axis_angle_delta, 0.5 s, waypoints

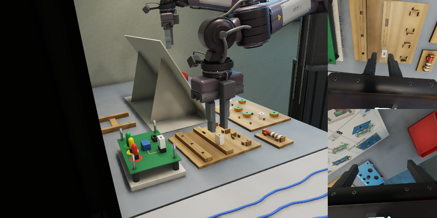R 429 -112 212, 0 0 -100, 0 -100 0, 110. L 284 404 70, 0 0 -100, -87 -50 0, 24. Base. Camera 334 938 322, 13 -93 -36, -99 -10 -9

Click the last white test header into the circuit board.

right position: 0.1 -0.1 -0.1
left position: -0.3 -0.2 -0.7; rotation: -0.88 0.39 -0.29 0.1
base: 0.0 0.0 0.0
